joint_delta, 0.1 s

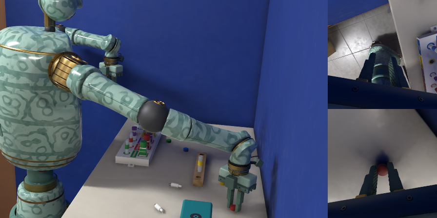R joints 68 63 -81 51 115 -84 -7, 460 -599 18, 0 1 -100, 30 -95 -1, 21. L joints 97 60 -94 121 123 -107 -65, 399 262 176, 0 1 -100, 35 -94 -1, 28. Torso joints 373. Base. Camera -371 -1536 731, 48 82 -31, 87 -49 5

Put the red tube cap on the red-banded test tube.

R546551466618504476583479 L500501500501500500500500 B500500500
